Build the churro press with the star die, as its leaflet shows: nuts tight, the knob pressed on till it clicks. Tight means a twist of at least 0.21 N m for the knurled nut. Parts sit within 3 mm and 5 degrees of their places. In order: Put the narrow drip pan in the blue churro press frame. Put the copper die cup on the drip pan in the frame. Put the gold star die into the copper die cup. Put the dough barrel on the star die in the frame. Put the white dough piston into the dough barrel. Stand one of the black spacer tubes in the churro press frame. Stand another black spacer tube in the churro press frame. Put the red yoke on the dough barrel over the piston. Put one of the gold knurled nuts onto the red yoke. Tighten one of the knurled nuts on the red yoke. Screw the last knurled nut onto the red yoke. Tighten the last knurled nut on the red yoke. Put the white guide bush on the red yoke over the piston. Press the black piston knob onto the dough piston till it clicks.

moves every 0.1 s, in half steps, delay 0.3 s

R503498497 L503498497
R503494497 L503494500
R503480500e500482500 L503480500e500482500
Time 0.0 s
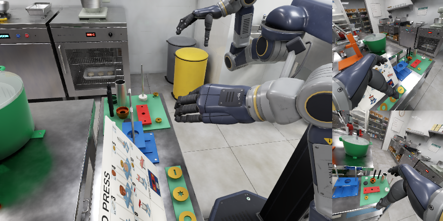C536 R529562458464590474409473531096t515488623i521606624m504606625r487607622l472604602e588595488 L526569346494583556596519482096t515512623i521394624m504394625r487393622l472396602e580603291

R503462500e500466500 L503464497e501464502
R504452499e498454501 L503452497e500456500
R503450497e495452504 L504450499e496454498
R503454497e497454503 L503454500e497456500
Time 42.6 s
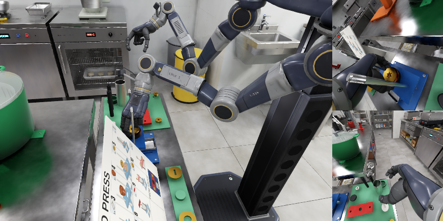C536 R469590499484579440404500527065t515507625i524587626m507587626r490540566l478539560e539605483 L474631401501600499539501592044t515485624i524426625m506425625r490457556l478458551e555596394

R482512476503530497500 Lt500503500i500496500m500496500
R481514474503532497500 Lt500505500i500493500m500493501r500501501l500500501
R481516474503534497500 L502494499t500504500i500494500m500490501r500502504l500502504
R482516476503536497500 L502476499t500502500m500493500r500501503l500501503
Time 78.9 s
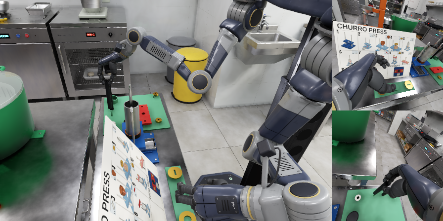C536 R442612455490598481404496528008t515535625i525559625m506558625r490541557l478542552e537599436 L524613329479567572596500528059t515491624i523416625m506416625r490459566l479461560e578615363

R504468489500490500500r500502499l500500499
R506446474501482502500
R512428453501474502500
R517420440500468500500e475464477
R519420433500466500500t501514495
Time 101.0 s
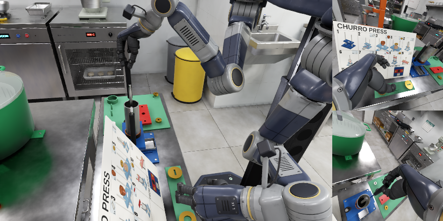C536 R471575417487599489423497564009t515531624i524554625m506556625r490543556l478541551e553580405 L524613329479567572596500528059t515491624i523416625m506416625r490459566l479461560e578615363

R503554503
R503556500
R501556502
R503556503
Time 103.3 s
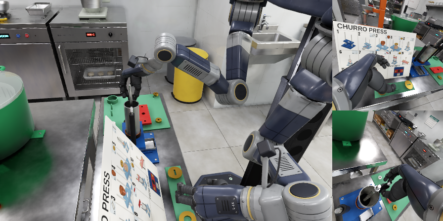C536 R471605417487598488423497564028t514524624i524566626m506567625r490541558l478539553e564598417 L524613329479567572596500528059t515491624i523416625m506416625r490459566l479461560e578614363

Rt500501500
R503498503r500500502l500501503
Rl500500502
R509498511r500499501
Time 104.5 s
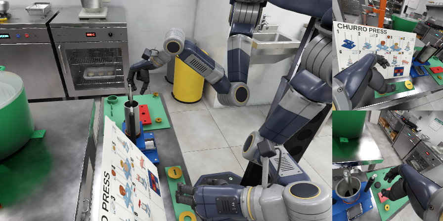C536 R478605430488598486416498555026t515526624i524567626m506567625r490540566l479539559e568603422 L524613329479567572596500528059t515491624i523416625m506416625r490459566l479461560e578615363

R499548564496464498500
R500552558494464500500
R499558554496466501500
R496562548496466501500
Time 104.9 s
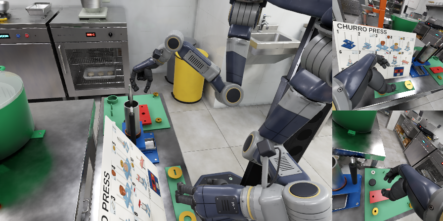C536 R479615446495598480404500526026t515526624i524567626m506567625r490540566l479539559e568611437 L524613329479567572596500528059t515491624i523416625m506416625r490459566l479461560e577615363

R497566539494464500500
R498566528496466501500
R499562517496470501500
R502552506497476500500e491498502
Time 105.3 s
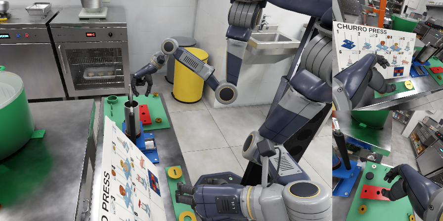C536 R478627456500597477400500503026t515526624i524567626m506567625r490540566l479539559e568614445 L524613329479567571596500528059t515491624i523416625m506416625r490459566l479461560e578615363

R502538499498482501500
R502522496500490500500
R503508500500496500500
R503500500
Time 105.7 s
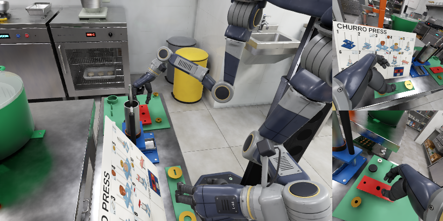C536 R478640459505597474402500482026t515526624i524567626m506567625r490540566l479539559e567614448 L524613329479567571596500528059t515491624i523416625m506416625r490459566l479461560e578615363

hold
hold
hold
hold
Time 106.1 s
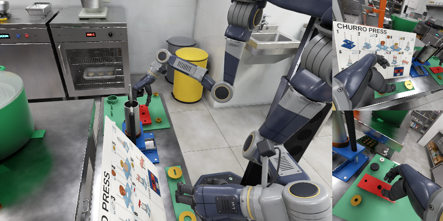C536 R478642458506596474402500479026t515526624i524567626m506567625r490540566l479539559e567614448 L524613329479567571596500528059t515491624i523416625m506416625r490459566l479461560e578615363

R502498499
hold
R502500499
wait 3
Rt500492500i500508500m500508500
R502502499t500483500i500517500m500516500
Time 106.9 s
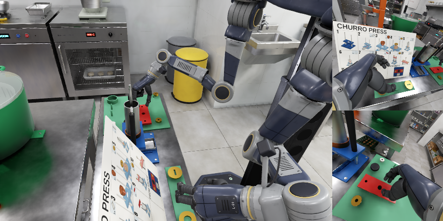C536 R478642458506596474402500479026t515526624i524567626m506567625r490540566l479539559e567614448 L524613329479567571596500528059t515491624i523416625m506416625r490459566l479461560e578615363

R502504499t500480500i500520500m500520500
R502504499t500485500
R501504502
R501504502
R502504499
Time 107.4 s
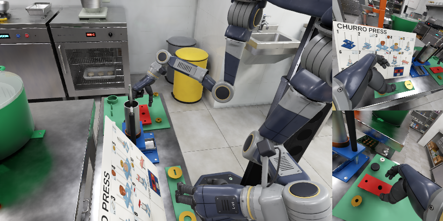C536 R478643458506596474402500479060t515510625i524585626m506585626r490540566l479539559e567614448 L524613329479567571596500528059t515491624i523416625m506416625r490459566l479461560e578615363

R502504499
R503504500
R503504500
R502504499
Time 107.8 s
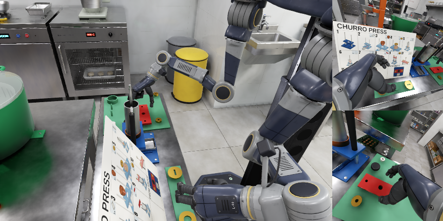C536 R478644457506596474402500479069t515505625i524588626m506589625r490540566l479539559e568614449 L524613329479567571596500528059t515491624i523416625m506416625r490459566l479461560e578615363

R502504499
R503504500
hold
R503502500
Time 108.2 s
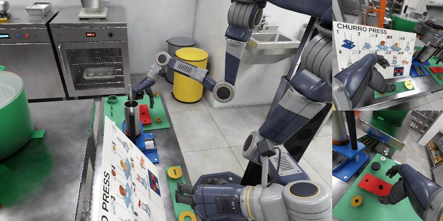C536 R478645457506596474402500479069t515505625i524588626m506589625r490540566l479539559e569615449 L524613329479567571596500528059t515491624i523416625m506416625r490459566l479461560e578615363

R502506499
R502520496
R503532492
R503532492
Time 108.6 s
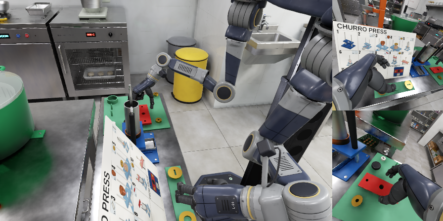C536 R478646457506596474402500479069t515505625i524588626m506589625r490540566l479539559e569615450 L524613329479567571596500528059t515491624i523416625m506416625r490459566l479461560e578615363

R503524495
R503512497
hold
hold
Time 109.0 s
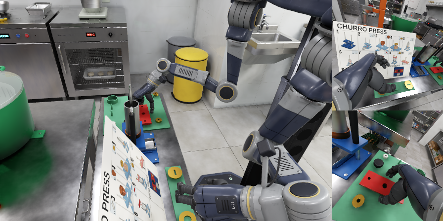C536 R479653455506596474402500479069t515505625i524588626m506589625r490540566l479539559e573616452 L524613329479567571596500528059t515491624i523416625m506416625r490459566l479461560e578615363

Rt500504500i500497500m500496500
Rt500505500i500496500m500495500
Ri500496500m500495500
Rt500504500i500496500m500495500
Rt500504500i500496500m500495500
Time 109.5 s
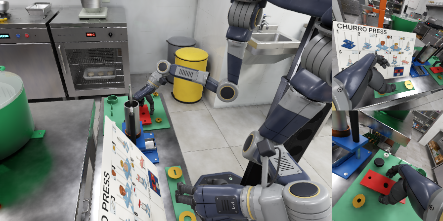C536 R479653455506596474402500479063t515507625i524586626m506586625r490540566l479539559e573616453 L524613329479567571596500528059t515491624i523416625m506416625r490459566l479461560e578615363

Rt500504500i500496500m500495500
Rt500499500i500495500m500495500
Ri500495500m500499500
Ri500495500
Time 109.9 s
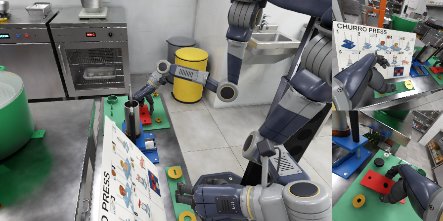C536 R479653455506596474402500479055t515511625i524581626m506580625r490540566l479539559e573616453 L524613329479567571596500528059t515491624i523416625m506416625r490459566l479461560e578615363

Ri500499500m500499500
Rt501512499i499496499m500494498r500500499l500500499
Rt501523497i499491498m500489497r500500497l500500498
R501496502t502531494i499486497m500486496l501500497
R501482502t502529495r500500497
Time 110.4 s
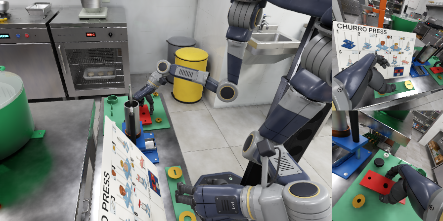C536 R479653455506596474402500479053t515510624i524578626m506578625r490540566l479539559e573616453 L524613329479567571596500528059t515491624i523416625m506416625r490459566l479461560e578615363

R502468499t502530494i499484497m499484496r500500497l501501497
R502464499
R501466502r500500497l500500498
R501478502m500485496r500500497l500500498
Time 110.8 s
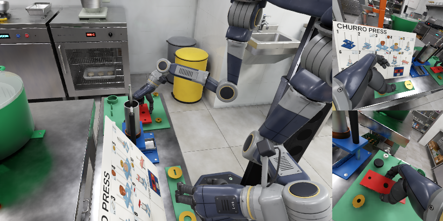C536 R479650455506596474402500479050t515512624i524577625m506577625r490540562l479539556e572616452 L524613329479567571596500528059t515491624i523416625m506416625r490459566l479461560e578615363

hold
hold
R503476497r500501498l500501498
R506452492e487496482
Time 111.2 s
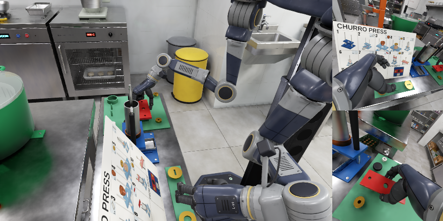C536 R479645455505597474402500479050t515512624i524577625m506577625r490540559l479540554e571615451 L524613329479567571596500528059t515491624i523416625m506416625r490459566l479461560e578615363

R511428482e485494476
R516412473t503531494r499501499l500501499e479490473
R518404466502502499500e474488467
R517402459e468484459
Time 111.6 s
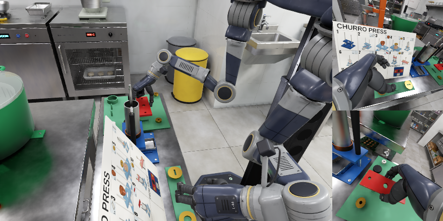C536 R480636453505596474402500479050t515512624i524577625m506577625r491541557l479541551e569614448 L524613329479567571596500528059t515491624i523416625m506416625r490459566l479461560e578615363

R516404454r500502499e461480454
R515406453500500500500e457474450
R514406449e455468447
R511408446e453462445
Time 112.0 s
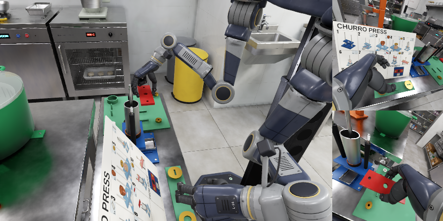C536 R483615444505597475402500480050t515512624i524577625m506577625r490542556l478541551e562611440 L524613329479567571596500528059t515491624i523416625m506416625r490459566l479461560e578614363

R506412442500502500500
R502414438
R498416433
R491422431
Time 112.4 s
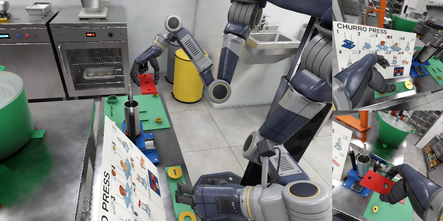C536 R485598434505597475402500480050t515512624i524576625m507577625r490543556l478541551e555605432 L524613329479567572596500528059t515491624i523416625m506416625r490459566l479461560e578614363

R482432426
R471444423500502500500
R462470428
R461498439
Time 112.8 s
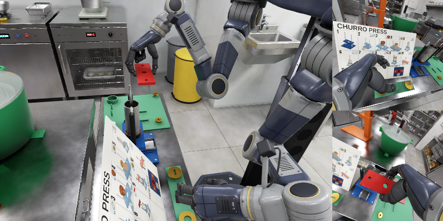C536 R483579416505597475402500481050t515512624i524577625m507577625r490543556l478541551e545592419 L524613329479567572596500528059t515491624i523416625m506416625r490459566l479461560e578614363

R470516462
R484524485e513508500
R496518498
hold
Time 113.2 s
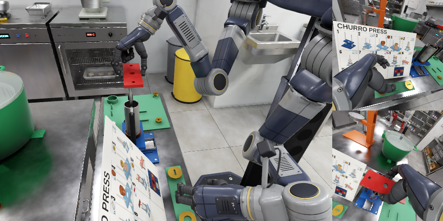C536 R475577403505597476402501482050t515512624i524577625m507577625r490543556l478541551e544587415 L524613329479567572596500528059t515491624i523416625m506416625r490459566l479461560e578614363

hold
hold
hold
hold
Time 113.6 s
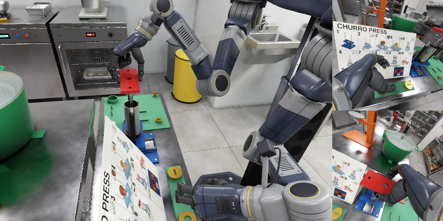C536 R474579402505597475402500482050t515512624i524577625m507577625r490543556l478541551e546588415 L524613329479567572596500528059t515491624i523416625m506416625r490459566l479461560e578614363

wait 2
R501498504
hold
R503498503
hold
R503502503
R503508503
R503516503
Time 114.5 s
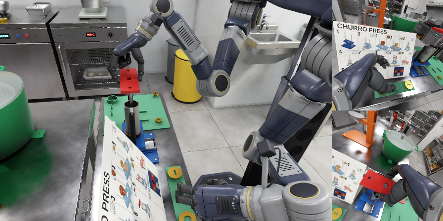C536 R474579402505597475402500482050t515512624i524577625m507577625r490543556l478541551e546589415 L524613329479567572596500528059t515491624i523416625m506416625r490459566l479461560e578614363

R503526503499502498500t504531494
R501534502
R501540502500500500500
R503538503
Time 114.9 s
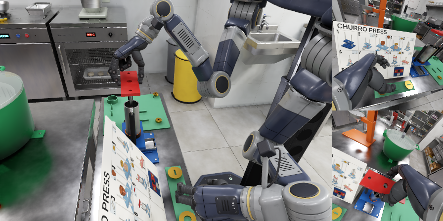C536 R474583402505597475402500482050t515512624i524577625m507577625r490543556l478541551e547590416 L524613329479567572596500528059t515491624i523416625m506416625r490459566l479461560e578614363

R503532503
R503520503
hold
hold
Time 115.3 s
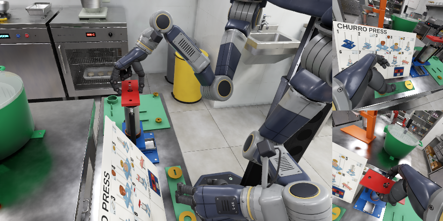C536 R474591402505597475402501483050t516511624i524577625m506576625r490543556l478541551e551595419 L524613329479567572596500528059t515491624i523416625m506416625r490459566l479461560e578614363

R501498502
hold
R501498502500498500500
R501500504500496500500
R501502504501496502500t501531493
hold
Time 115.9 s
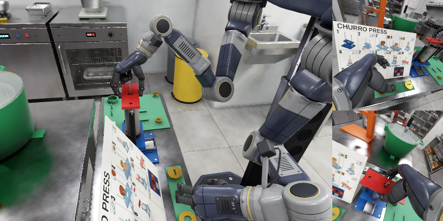C536 R474594402505597475402501482050t516511624i524577625m506576625r490543556l478541551e552597421 L524613329479567572596500528059t515491624i523416625m506416625r490459566l479461560e578614363

R501500502
R501504502
R503508503
R503508503
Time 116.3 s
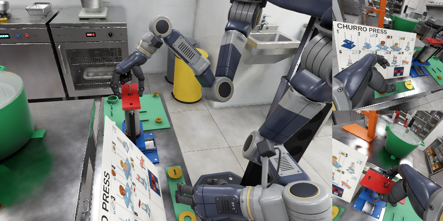C536 R474594403505597476402500480050t516512624i524577625m506577625r490543556l478541551e552597421 L524613329479567572596500528059t515491624i523416625m506416625r490459566l479461560e578614363

R501504502
hold
hold
hold
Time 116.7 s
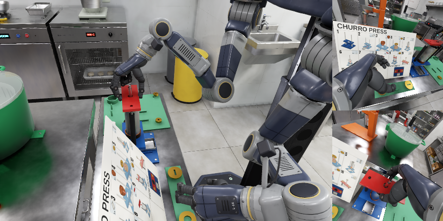C536 R474596403505597476402500480050t516512624i524577625m506577625r490543556l478541551e553599422 L524613329479567572596500528059t515491624i523416625m506416625r490459566l479461560e578614363

R503504503497500500500
R504510502
R504510502
R501508502
R501508502
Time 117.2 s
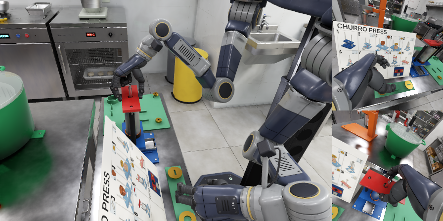C536 R474597402505597475402500480050t516512624i524577625m507577625r490543556l478541551e554599423 L524613329479567572596500528059t515491624i523416625m506416625r490459566l479461560e578614363

R503510503
R503510503
R501508502
hold
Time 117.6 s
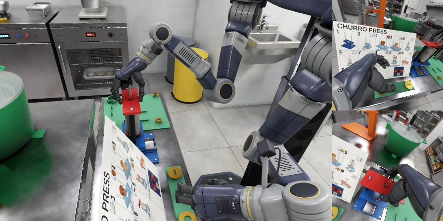C536 R474600402505597475402500480050t516512624i524577625m507577625r490543556l478541551e555601424 L524613329479567572596500528059t515491624i523416625m506416625r490459566l479461560e578614363

hold
R503500503t501523496i499489498m499489497
Rt500508500i500496500m500496500
Rt500499500i500501500m500501500
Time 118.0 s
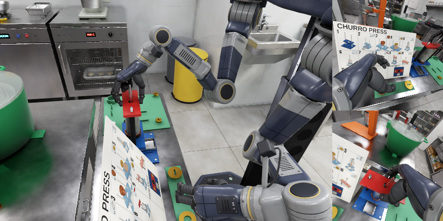C536 R474601402505597475402500480051t516511624i524577625m506577625r490543556l478541551e556601424 L524613329479567572596500528059t515491624i523416625m506416625r490459566l479461560e578614363

Rt500498500i500502500m500502500
Rt500497500i500503500m500503500
Rt500496500i500504500m500504500
Rt500495500i500508500m500508500r500498504l500500503
Rt500498500r500499504l500499503
Rr500498507l501498506
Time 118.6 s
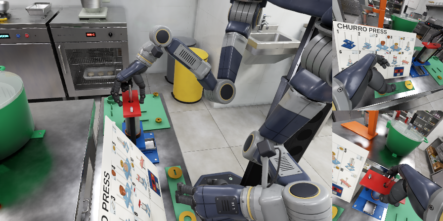C536 R474601402505597475402500480057t516508624i524580625m506580626r490543556l478541551e556601424 L524613329479567572596500528059t515491624i523416625m506416625r490459566l479461560e578614363

Rt499501500m500501500r500500504l500499503
Ri499500500r500500504
R501498502r500500502l500500502
Rt500501500r500500502
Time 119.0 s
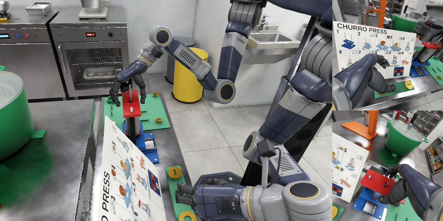C536 R474601402505597475402500480066t516506624i524587625m506587625r490541562l479540556e556601424 L524613329479567572596500528059t515491624i523416625m506416625r490459566l479461560e578614363

Rr500500502
R501494502r500500502l500500502
R501480502r500499501
R502462506498502501500r500499501l501500501
R502450524500504500500e476476478
